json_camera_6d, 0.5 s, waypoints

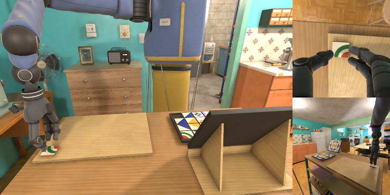R -379 166 602, 2 93 38, -8 -38 92, 38, tips 0 -31 177, 15 30 178, -15 29 178. Camera 1296, -2 -92 -39
{"arm": {"position": [-0.379, 0.166, 0.602], "rotation": [-0.996, 0.049, -0.072, -0.085, -0.377, 0.922], "gripper": 0.038, "thumb": [0.000, -0.031, 0.177], "index": [0.015, 0.030, 0.178], "middle": [-0.015, 0.029, 0.178]}}

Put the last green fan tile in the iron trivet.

{"arm": {"position": [-0.379, 0.187, 0.611], "rotation": [-0.996, 0.049, -0.072, -0.085, -0.377, 0.922], "gripper": 0.038, "thumb": [0.000, -0.031, 0.177], "index": [0.015, 0.029, 0.178], "middle": [-0.015, 0.029, 0.178]}}
